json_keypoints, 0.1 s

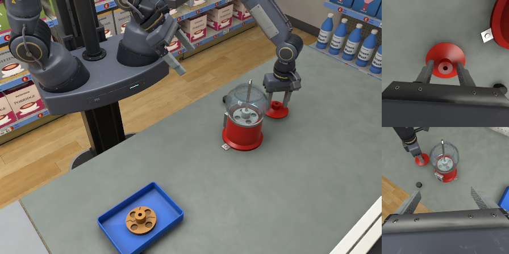R 396 143 1074, 45 46 -77, 71 -70 0, 110. L 493 454 834, 0 0 -100, -44 -90 0, 50. Base. Camera 1087 -282 1590, -61 39 -70, 54 84 0
{"right": {"points": [342.3, 87.5, 1166.6, 349.6, 188.1, 1074.7, 442.4, 97.0, 1074.3]}, "left": {"points": [493.1, 454.5, 953.6, 477.6, 422.9, 833.6, 508.5, 485.9, 833.6]}, "base": [0.0, 0.0, 0.000]}

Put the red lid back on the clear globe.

{"right": {"points": [342.2, 87.6, 1166.7, 349.6, 188.1, 1074.7, 442.3, 97.0, 1074.3]}, "left": {"points": [493.5, 453.7, 953.9, 485.7, 437.7, 833.8, 501.7, 470.2, 833.9]}, "base": [0.0, -0.2, 0.000]}
